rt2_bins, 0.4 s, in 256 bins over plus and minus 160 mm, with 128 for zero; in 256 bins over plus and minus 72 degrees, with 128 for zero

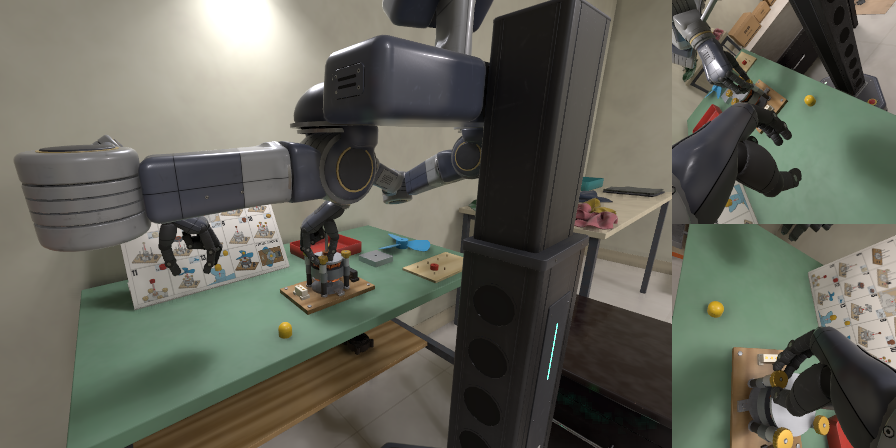R 285 103 114, -1 -11 -99, 54 84 -10, 16, tips 13 29 124, 24 60 125, 6 59 124, -10 42 56, -22 42 51. L 321 385 152, 1 0 -100, 35 94 0, 40, tips 15 -19 124, 24 -74 125, 7 -74 125, -10 -40 66, -22 -39 59. Base. Camera -312 503 388, 78 -58 -26, -60 -80 -2

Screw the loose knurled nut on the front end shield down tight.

0 127 128 131 127 128 155 201 123 111 132 129 138 131 128 135 130 128 127 128 128 128 128 128 128 128 128 128 128 149 128 128 128 128 128 128 128 128 128 128 128 128 128 128 128 128 128 128
